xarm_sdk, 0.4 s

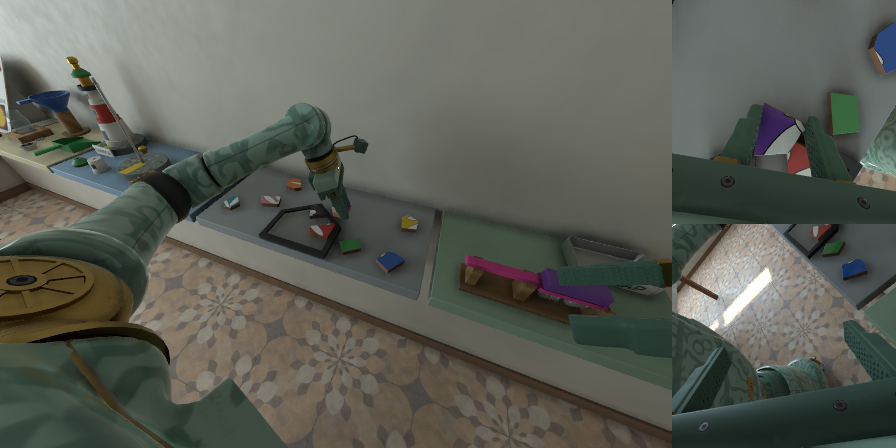R 434 -54 229, -19 80 -57, 92 -6 -40, 110. L 569 323 61, 20 -30 -93, -83 -56 0, 42. Camera 196 52 436, 57 46 -68, 62 -78 0
right.set_servo_cartesian([433.8, -53.7, 228.7, -145.1, -46.4, 59.6])
right.set_gripper_position(850)
left.set_servo_cartesian([568.9, 323.3, 60.5, -179.9, -21.0, -56.3])
left.set_gripper_position(324)

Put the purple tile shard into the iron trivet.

right.set_servo_cartesian([433.8, -53.7, 228.6, -145.2, -46.3, 59.7])
left.set_servo_cartesian([536.0, 407.9, 50.9, -179.8, -21.1, -40.1])
left.set_gripper_position(278)
